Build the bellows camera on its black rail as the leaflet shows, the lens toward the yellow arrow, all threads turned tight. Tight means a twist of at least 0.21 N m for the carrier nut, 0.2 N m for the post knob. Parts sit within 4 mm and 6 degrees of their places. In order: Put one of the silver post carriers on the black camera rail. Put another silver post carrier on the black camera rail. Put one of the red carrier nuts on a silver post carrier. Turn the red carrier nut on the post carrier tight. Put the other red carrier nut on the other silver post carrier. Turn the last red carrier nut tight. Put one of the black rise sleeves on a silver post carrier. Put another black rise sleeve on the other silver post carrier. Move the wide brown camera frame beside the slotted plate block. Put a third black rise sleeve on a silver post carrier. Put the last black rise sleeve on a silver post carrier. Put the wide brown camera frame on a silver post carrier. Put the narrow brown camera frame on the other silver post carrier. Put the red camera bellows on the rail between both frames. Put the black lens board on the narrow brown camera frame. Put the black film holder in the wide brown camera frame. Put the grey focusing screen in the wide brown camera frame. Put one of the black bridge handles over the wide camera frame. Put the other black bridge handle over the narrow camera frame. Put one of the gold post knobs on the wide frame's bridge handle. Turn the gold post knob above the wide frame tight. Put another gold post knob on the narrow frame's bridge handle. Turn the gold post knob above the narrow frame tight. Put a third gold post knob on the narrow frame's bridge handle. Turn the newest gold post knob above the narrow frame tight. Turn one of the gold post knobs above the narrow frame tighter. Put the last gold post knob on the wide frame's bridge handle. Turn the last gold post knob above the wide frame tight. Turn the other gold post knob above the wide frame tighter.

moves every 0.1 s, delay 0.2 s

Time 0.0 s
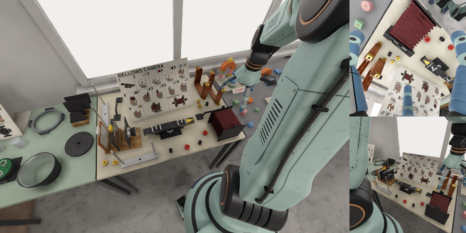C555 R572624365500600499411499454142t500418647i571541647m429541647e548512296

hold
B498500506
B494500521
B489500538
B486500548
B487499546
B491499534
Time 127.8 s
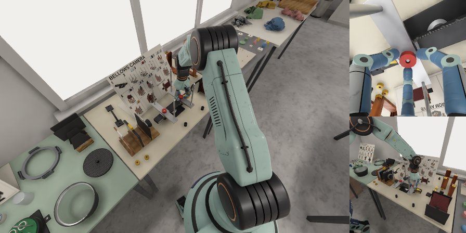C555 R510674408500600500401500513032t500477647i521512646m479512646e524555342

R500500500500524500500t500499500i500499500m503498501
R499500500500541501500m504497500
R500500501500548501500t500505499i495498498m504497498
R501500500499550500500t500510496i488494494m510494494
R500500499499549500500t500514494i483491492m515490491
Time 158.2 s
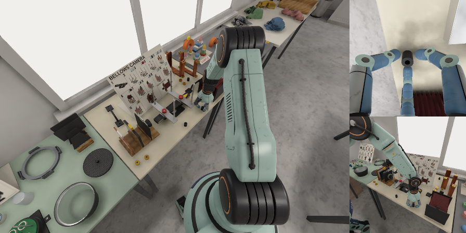C555 R546690398500600500476500597026t500480647i519511646m482510647e542557346

Rt500505500i497498500m505498500
Rt500505500i496498500m505498500
Rt500503500i496498500m502498500
Rt500503498i497498498m504497497
Rt500506497i493496496m508495495
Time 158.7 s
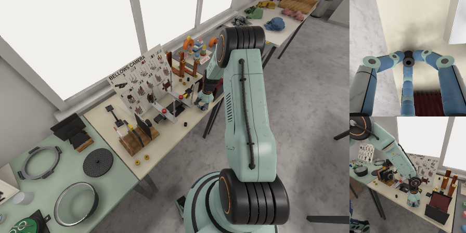C555 R546690398500600500476500597017t500485647i516509647m486508647e542557346

Ri492496496m509495495
Rt500506497m508495496
hold
hold
R500489500
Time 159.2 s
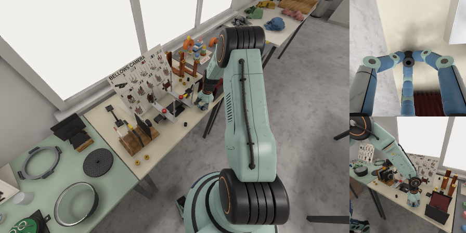C555 R546690398500600500476500597015t500486646i515509646m487508646e542557346

R499477500500499500500
R497464499
R496455499500499500500
R496448499500498500500
R495446499499498500500
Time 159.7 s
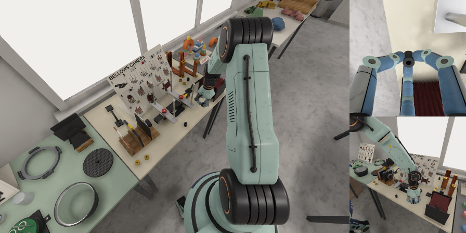C555 R545675398500600500475500597015t500486646i515509646m487508646e542546340

R495445499499498500500
R495445499
R494445499499498500500
R492446498499497500500
R486448497500495500500
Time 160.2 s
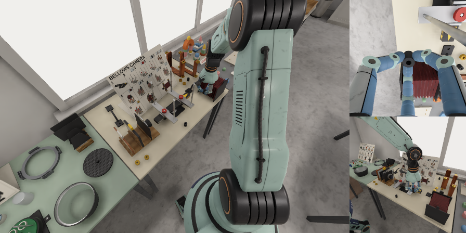C555 R542645397500600500472500596015t500486646i515509646m487508646e540531326

R479452496500492500500
R473463495499490500500
R471475494499489500500i493495496m507495496
R475485495500491500500
R483491497500494500500
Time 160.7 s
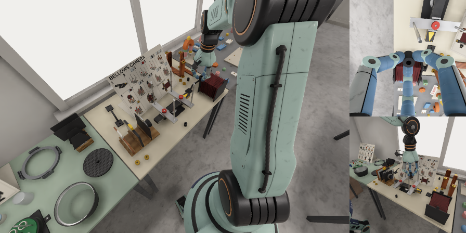C555 R532623395500600500459500591015t500486646i515509646m487508646e537523317

R492496498499497500500
R497499500
hold
hold
hold
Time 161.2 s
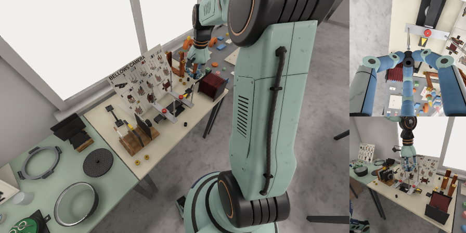C555 R525620394500600499452501588015t500486646i515508646m487507646e534522314

R500502500
R500505500
R500506500
R500505500
R500505500
R500506500
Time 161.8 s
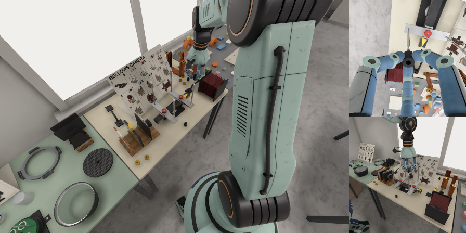C555 R525622394500600499452501588015t500486646i515508646m487507646e534522315

R500506500
R500505500
R500505501
R500505501
R500505500
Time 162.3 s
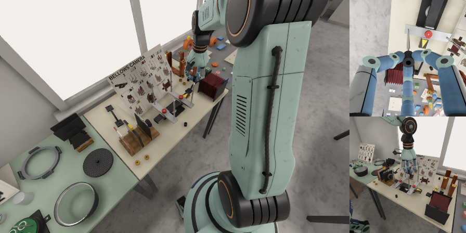C555 R525625394500600499452501588015t500486646i515508646m487507646e534523316

R500505500
R500505500
R500504500
R500504500
R500505500
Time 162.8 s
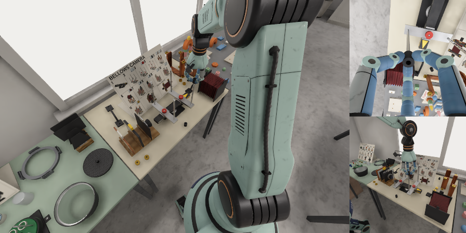C555 R525627394500600499452501588015t500486646i515508646m487507646e534524317

hold
hold
hold
R500506500
R500512500500500499500i493497496m506495497
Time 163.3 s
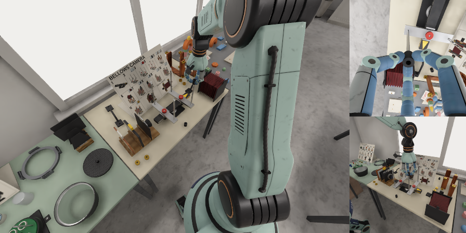C555 R525629394500600499452501588015t500486646i515508646m487507646e534524318

R499517500500500493500
R498518500500500486500
R497518500500499482500
R497517500500500482500
R497517500500500483500
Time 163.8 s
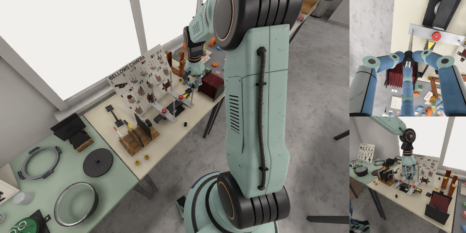C555 R525637394514599499452508588015t500486646i515509645m487507646e531527321

R498517500500500483500i495496498m508496496
R498518500500500483500
R498520501500500484500
R499525500500500490500
R500531500
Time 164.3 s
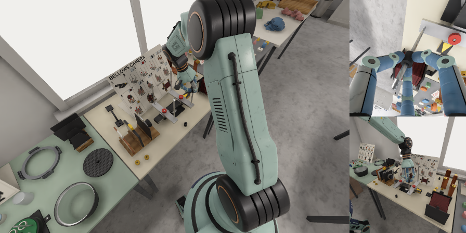C555 R525646394547588499458524587016t500485647i514509645m486507647e519538329

R501533500
R501533500t500508496i496496499
R501532500
R500530500
R500524500
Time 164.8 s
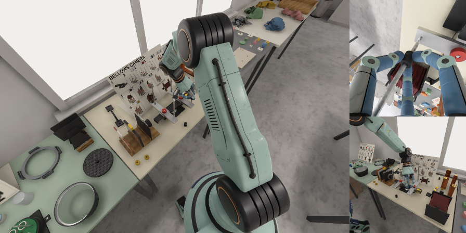C555 R525661394550587499458525587016t500484647i515509645m487507647e516546334

R500519500
R500514500
R500509500
R500505500
Ri496495498
